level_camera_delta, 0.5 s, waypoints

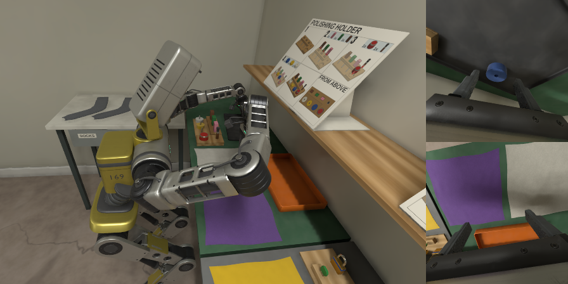R 164 475 638, 0 100 0, -22 0 98, 110. L 262 603 1226, 38 91 16, -40 1 92, 71. Base. Camera 661, 4 55 83, 100 -8 0

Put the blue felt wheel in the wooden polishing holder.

R500500500 L522536509502499500500 B500500500
